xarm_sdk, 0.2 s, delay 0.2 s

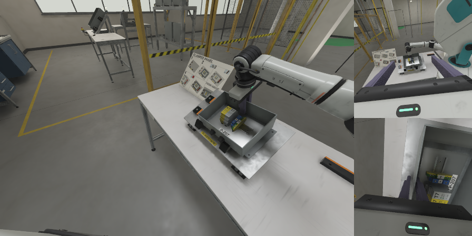R 631 -240 197, 23 -37 -90, -62 66 -43, 17. L 205 222 583, 58 -76 -29, -79 -62 3, 128. Base. Camera 152 12 546, 73 11 -68, 15 -99 0
right.set_servo_cartesian([631.0, -240.2, 196.6, -154.6, -4.6, -139.2])
right.set_gripper_position(112)
left.set_servo_cartesian([205.4, 222.5, 582.9, 173.6, -73.0, -45.7])
left.set_gripper_position(850)
base.move(0.0, 0.0, 0.0)

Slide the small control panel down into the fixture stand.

right.set_servo_cartesian([628.2, -242.5, 196.6, -154.9, -5.1, -139.6])
left.set_servo_cartesian([205.6, 222.8, 582.9, 173.6, -73.0, -45.7])
